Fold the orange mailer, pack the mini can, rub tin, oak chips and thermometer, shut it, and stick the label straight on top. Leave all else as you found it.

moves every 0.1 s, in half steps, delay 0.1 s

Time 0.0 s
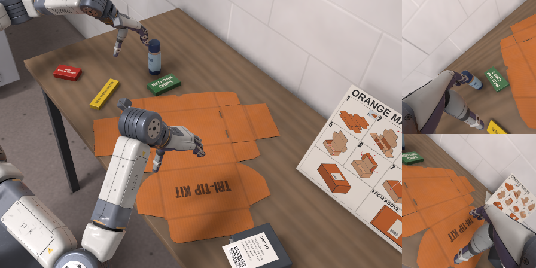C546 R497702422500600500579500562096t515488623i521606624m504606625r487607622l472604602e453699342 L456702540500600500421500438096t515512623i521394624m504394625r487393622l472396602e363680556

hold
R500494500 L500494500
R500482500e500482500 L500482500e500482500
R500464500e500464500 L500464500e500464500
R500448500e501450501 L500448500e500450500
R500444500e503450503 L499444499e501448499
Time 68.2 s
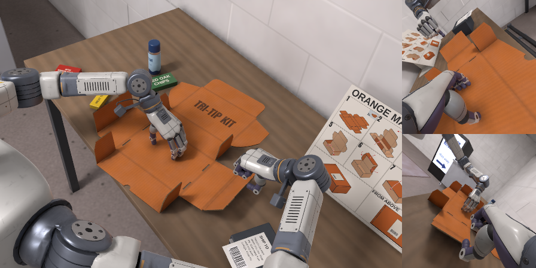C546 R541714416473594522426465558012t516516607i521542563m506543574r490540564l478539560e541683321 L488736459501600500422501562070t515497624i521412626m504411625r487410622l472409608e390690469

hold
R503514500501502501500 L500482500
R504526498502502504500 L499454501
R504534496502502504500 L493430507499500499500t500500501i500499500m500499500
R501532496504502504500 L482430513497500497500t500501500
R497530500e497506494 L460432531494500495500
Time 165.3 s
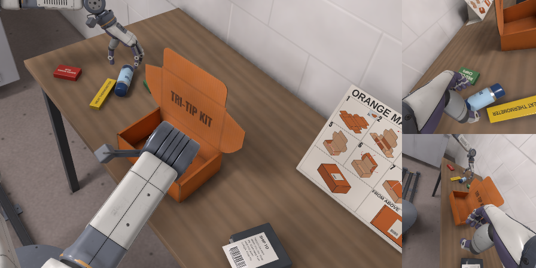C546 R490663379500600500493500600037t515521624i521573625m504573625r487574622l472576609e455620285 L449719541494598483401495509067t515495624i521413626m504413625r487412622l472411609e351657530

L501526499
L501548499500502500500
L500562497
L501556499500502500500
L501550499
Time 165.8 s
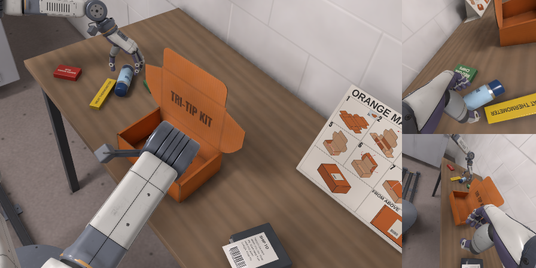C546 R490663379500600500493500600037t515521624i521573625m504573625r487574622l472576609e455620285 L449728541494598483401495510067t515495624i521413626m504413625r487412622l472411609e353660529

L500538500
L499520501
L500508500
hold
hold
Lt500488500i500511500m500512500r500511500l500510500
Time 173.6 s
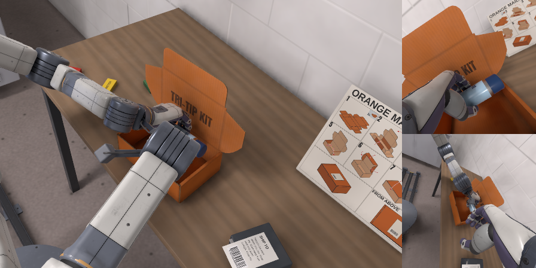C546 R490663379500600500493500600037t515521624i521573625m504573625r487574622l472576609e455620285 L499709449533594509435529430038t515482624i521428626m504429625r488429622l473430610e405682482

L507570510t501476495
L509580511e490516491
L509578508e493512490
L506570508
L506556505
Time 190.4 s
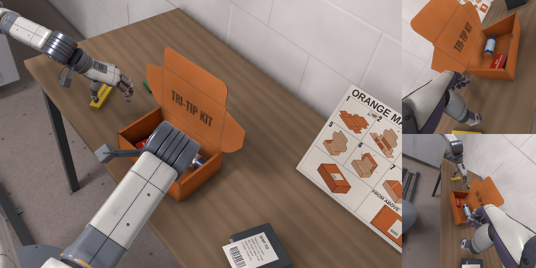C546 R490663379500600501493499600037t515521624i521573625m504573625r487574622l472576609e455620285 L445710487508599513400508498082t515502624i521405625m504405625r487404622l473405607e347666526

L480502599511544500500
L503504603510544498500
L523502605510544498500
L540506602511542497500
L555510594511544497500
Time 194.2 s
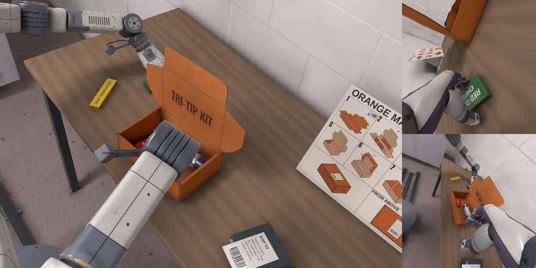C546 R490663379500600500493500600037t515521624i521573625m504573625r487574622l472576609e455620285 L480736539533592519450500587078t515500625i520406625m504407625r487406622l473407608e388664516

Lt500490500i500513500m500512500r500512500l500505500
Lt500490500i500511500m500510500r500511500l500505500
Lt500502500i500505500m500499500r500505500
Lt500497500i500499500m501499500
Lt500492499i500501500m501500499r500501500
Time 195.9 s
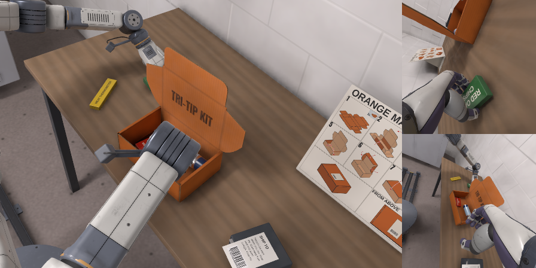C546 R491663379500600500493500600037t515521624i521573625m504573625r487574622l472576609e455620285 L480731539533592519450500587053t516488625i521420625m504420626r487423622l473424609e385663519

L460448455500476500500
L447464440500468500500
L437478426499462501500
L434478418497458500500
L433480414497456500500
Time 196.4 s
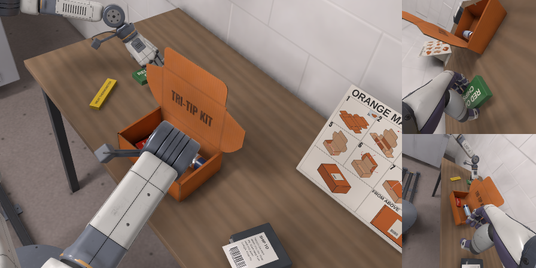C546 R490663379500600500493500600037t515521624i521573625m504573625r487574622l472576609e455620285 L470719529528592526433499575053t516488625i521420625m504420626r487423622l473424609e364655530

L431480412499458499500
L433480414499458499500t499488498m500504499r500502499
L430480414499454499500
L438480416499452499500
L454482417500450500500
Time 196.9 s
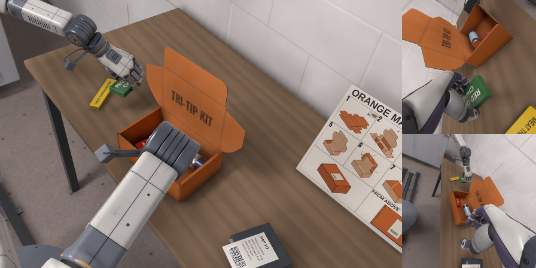C546 R490663379500600500493500600037t515521624i521573625m504573625r487574622l472576609e455620285 L453714508517593534411500546053t515488624i521420625m504420625r487424621l473424609e348654532

L479482416500452500500
L504486416500452500500
L529492418500452500500
L553496418500452500500
L573498420499452501500
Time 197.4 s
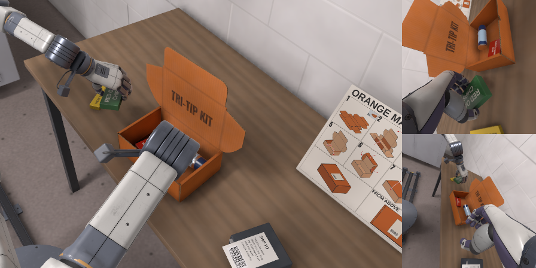C546 R490663379501600500493500600037t515521624i521573625m504573625r487574622l472576609e455620285 L448711488503593538400501507053t515488624i521420625m504420625r487424621l473424609e358668525

L584500420499452501500t500488499m500505499r500499501
L589500421500452500500
L590500420501452501500e633520388
L589498421501454501500r501501500e623504384
L589498421500454500500e612494378
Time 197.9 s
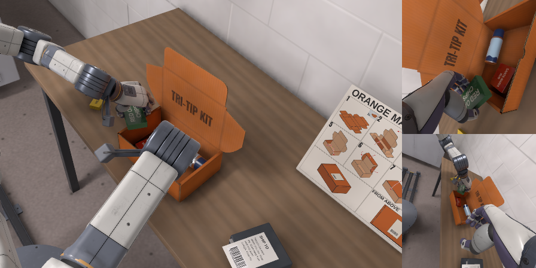C546 R490663379501600500493500600037t515521624i521573625m504573625r487574622l472576609e455620285 L467711469487593535406500466053t515488624i521420625m504420626r487424622l473424609e391680502

L572500433501462499500e585492396
L541500461501478499500
hold
hold
hold
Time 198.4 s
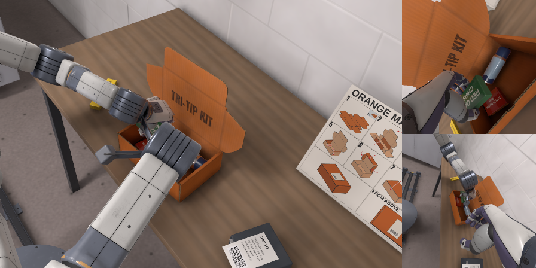C546 R491663379500600500493500600037t515521624i521573625m504573625r487574622l472576609e455620285 L481711456478593531418500443053t515488624i521420625m504420626r488424622l473424609e409679482

hold
hold
hold
L501498499
hold
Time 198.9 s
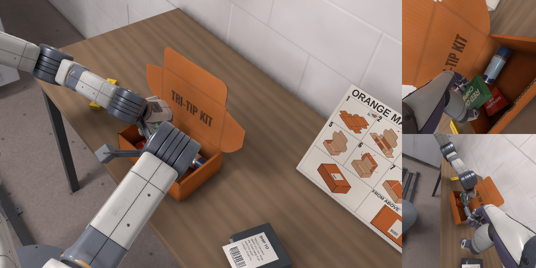C546 R490663379500600500493500600037t515521624i521573625m504573625r487574622l472576609e455620285 L481711456479593531417500444053t515488624i521420625m504420626r488424622l473424609e409679482

hold
Lt501488499r500501500
hold
L499504499
L497528497e497496506
L496560496e495502506
L497578497e490512499
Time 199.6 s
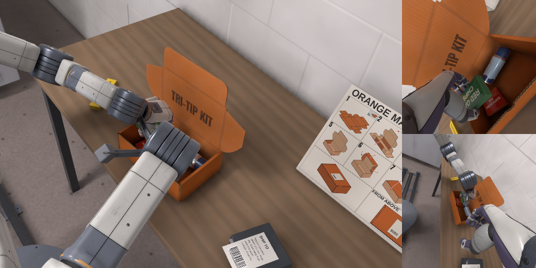C546 R490663379500600500493500600037t515521624i521573625m504573625r487574622l472576609e455620285 L481712456479593531417500444053t515488624i521420625m504420626r488424622l473424609e409679482

L496582496e485522489
L497566497
L497548497
L499526499
hold
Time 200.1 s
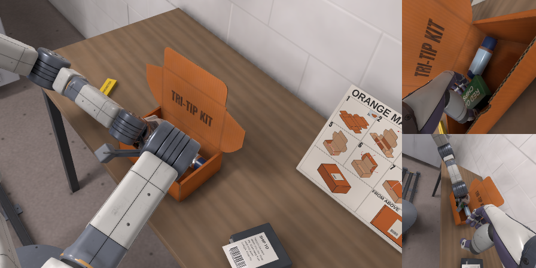C546 R490663379500600500493500600037t515521624i521573625m504573625r487574622l472576609e455620285 L480729455479593531418500443053t515488624i521420625m504420626r488424622l473424609e406682481

hold
hold
Lt500493500i500504500m500503500
Lt500499500i500501500m500501500
Lt500502500i500498500m500498500r500498500l500498500
Lt500504500i500496500m500496500r500495500l500495500
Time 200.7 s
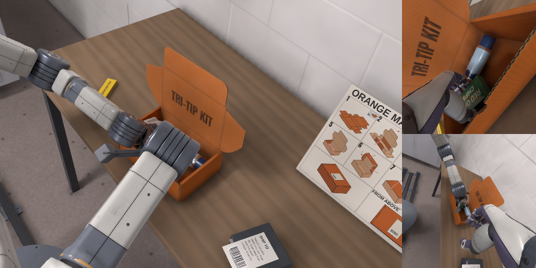C546 R490663379500600500493500600037t515521624i521573625m504573625r487574622l472576609e455620284 L480730455479593531417501444055t515489624i521420625m504420626r488424622l473424609e406682480

Lt500508500i500490500m500490500r500489501l500489500
Lt500508500i500491500r500484500l500488500
Lt500504500i500494500r500489500
Lr500495499
Ll500497499
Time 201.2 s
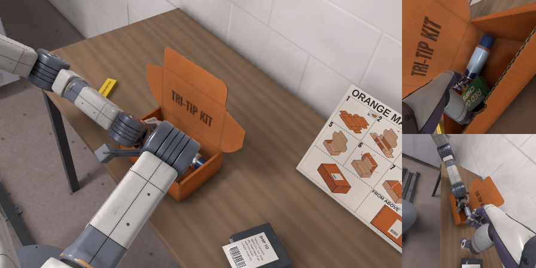C546 R490663379500600500493500600037t515521624i521573625m504573625r487574622l472576609e455620285 L480730455479593531417500444073t515497624i521410626m504410626r487409622l473410609e406683480

hold
L500490500
L501470501
L503446503
L503426506
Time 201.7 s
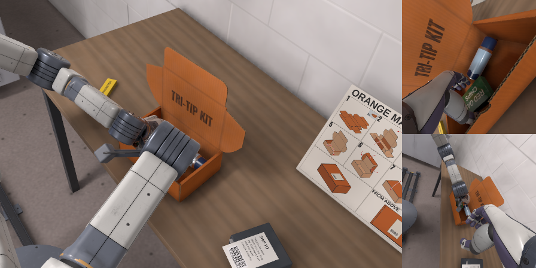C546 R490663379500600500493500600037t515521624i521573625m504573625r487574622l472576609e455620285 L480727455479593531417500444072t515497624i521410626m504410626r487409621l473408608e406682481

L496416510499502499500
L480420519497508500500e498476544
L459434533494514500500e474484566
L437448548490522499500e446492586
L420458557487526499500e421498595
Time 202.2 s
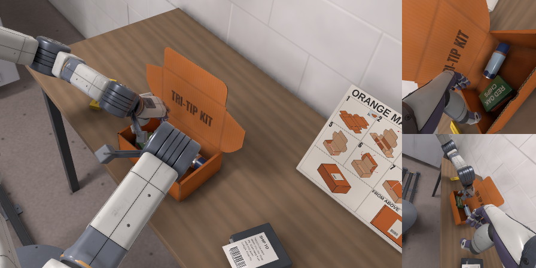C546 R490663379500600501493499600037t515521624i521573625m504573625r487574622l472576609e455620284 L475709460482594530414499449072t515497624i521410626m504410626r487409621l473407608e406677489

L412464560487530499500e404496599
L413470562487530499500e395490594
L418478566486530498500e383484588
L427488571486528498500e375478580
L432502576487530499500e364470574
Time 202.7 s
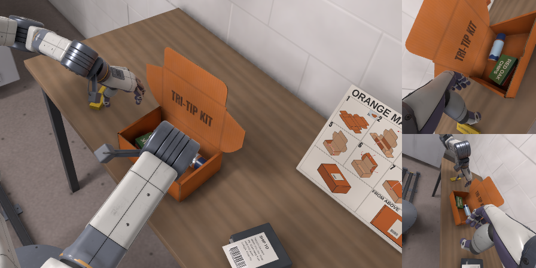C546 R490663379500600501493499600037t515521624i521573625m504573625r487574622l472576609e455620284 L455701475490597523404497473072t515497624i521410626m504410626r487409621l473407608e382675512

L443516580486530501500
L450530587484530499500
L457540591486530498500
L460548594486530498500
L462550595486530498500
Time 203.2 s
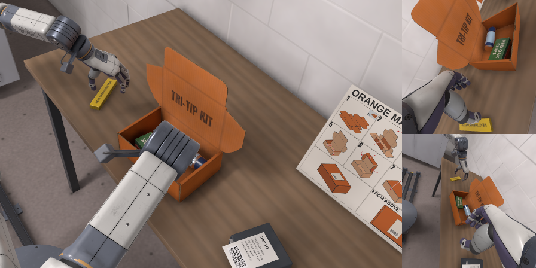C546 R490663379500600501493500600037t515521624i521573625m504573625r487574622l472576609e455620284 L442708495496599513400496498072t515497624i521410626m504410626r488409621l473407608e349666526

L463550596486530498500
L463550596487530496500
L464550595487530496500
L469542581489524498500
L483522545
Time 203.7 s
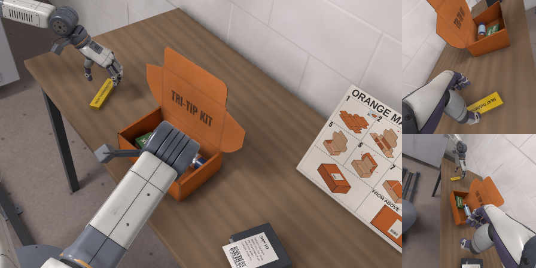C546 R490663379500600500493500600037t515521624i521573625m504573625r487574622l472576609e455620285 L433720518500600502403499523072t515497624i521410626m504410626r488409621l473407608e331655529

L496506513
L501500499500502500500
hold
hold
L499524499
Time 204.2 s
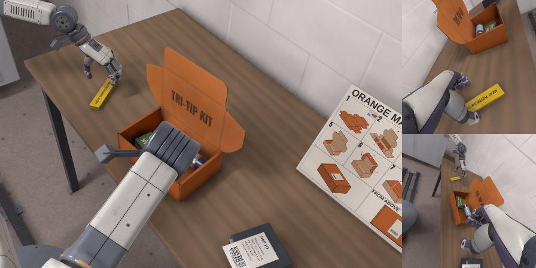C546 R490663379500600500493500600037t515521624i521573625m504573625r487574622l472576609e455620285 L432721521500600500404500527072t515497624i521410626m504410626r488409621l473407608e330654529

L500548497
L500562497
L501556499
L500548500
L499538499
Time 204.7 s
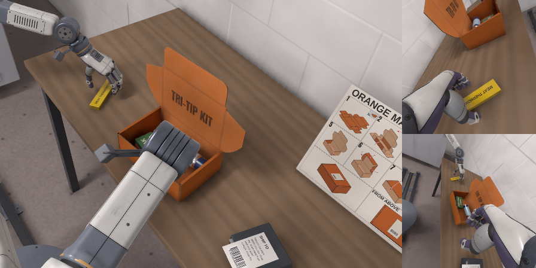C546 R490663379500600500493500600037t515521624i521573625m504573625r487574622l472576609e455620285 L432733521500600500404500527072t515497624i521410626m504410626r488409621l473407608e332659528

L499522501
hold
L501500501
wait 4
L499498501
hold
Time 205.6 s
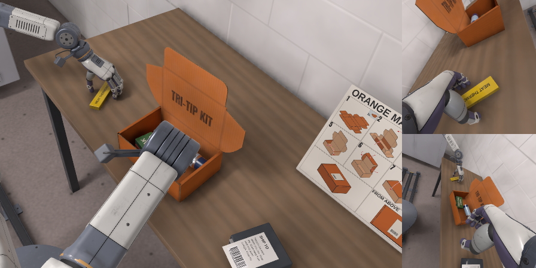C546 R490663379500600500493500600037t515521624i521573625m504573625r487574622l472576609e455620285 L432736521500600500404500527072t515497624i521410626m504410626r488409621l473407608e333661527

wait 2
Lt500493500i500505500m500506499r500506500l500507501
Lt500487500i500511500m500512499r500512500l500515501
Lt500487500i500511500m500512500r500512500
Lt500488500i500511500m500512500r500512500l499512500
Lt500490500i500512500m500512500r500512500l500512500
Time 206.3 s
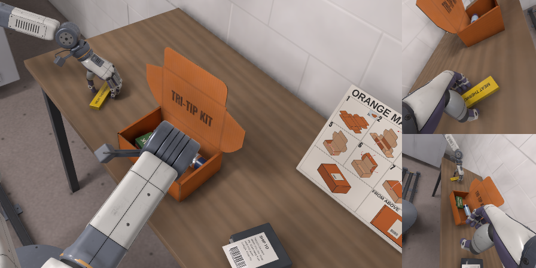C546 R490663379500600500493500600037t515521624i521573625m504573625r487574622l472576609e455620285 L432736521500600500404500527052t515487624i521419626m504420625r488419621l473421609e332661527

Lt500491500i500512500m500512500r500512500l500512500
Lt500491500i500513500m500511500r500512500l500505500
Lt500503500i500506500m500499500r500505500l500504500
Lt500497499i500501499m500500499r500501500l500501500
Lt500491498i500502498m500500499r500501500
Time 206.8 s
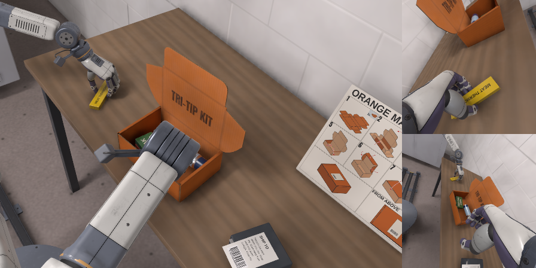C546 R490663379500600500493500600037t515521624i521573625m504573625r487574622l472576609e455620285 L432736521500600500404500527032t515480625i521433626m504433626r487434622l473433609e333661527

Lt501485497i500503498m500503499
hold
Lt500488498i500506499m500504499r500502499l500501500
Li500507499r500503499
hold
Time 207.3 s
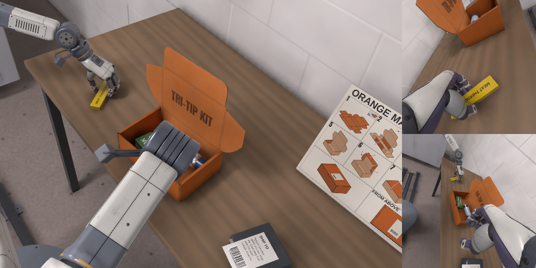C546 R490663379500600500493500600037t515521624i521573625m504573625r487574622l472576609e455620285 L432736521500600500404500527031t516478624i521431625m504432625r487433622l473435609e333661527

Lt499489498r501502499
L500484500
L500452500
L503428494500496500500e488464513
L505422483500494500500r500501500
L511432461500488500500
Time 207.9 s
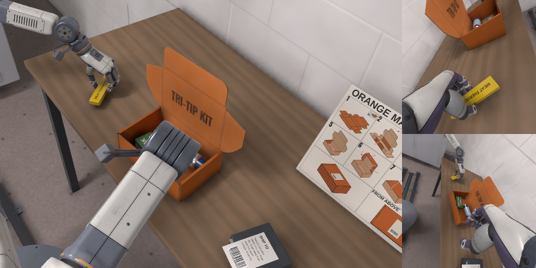C546 R490663379500600500493500600037t515521624i521573625m504573625r487574622l472576609e455620285 L432729521500600500404500527031t516478624i521432625m504432625r488433622l473435609e331657528

L517442437500482500500
L525452414500474500500
L533460402500470500500
L541466402499468499500
L548472406499468499500
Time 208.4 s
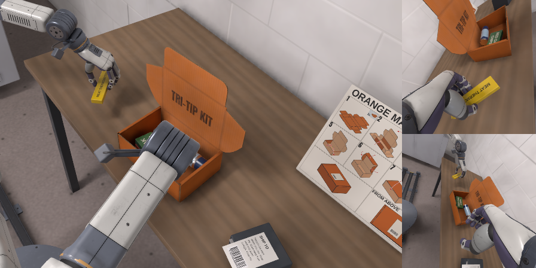C546 R490663379500600500493500600037t515521624i521573625m504573625r487574622l472576609e455620285 L437715505500600501401500510031t515478624i521432625m504432625r488433622l473435609e334657529

L557478411499468499500
L567486415500468500500
L576492418499468501500
L580498422499468501500
L582500423500468500500e622546438
